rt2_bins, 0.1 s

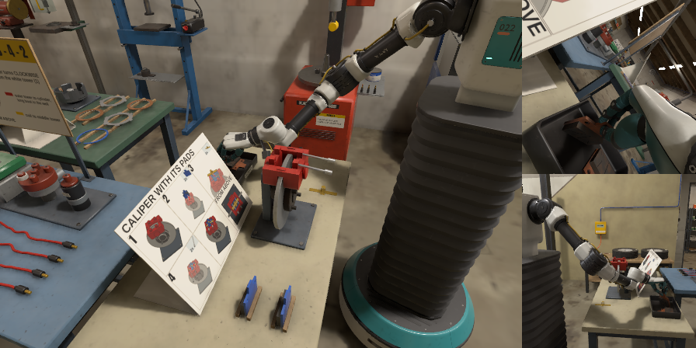R 317 -718 847, 5 -49 -87, 62 -67 41, 0, tips 15 38 124, 24 52 126, 6 54 125, -10 43 56, -22 42 51. Base. Camera 1016 -62 1490, -65 -46 -60, -56 83 -4

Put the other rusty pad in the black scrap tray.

0 125 131 126 117 118 128 255 128 128 128 128 128 128 128 128 128 128 128 128 128 128 128 128 128 128
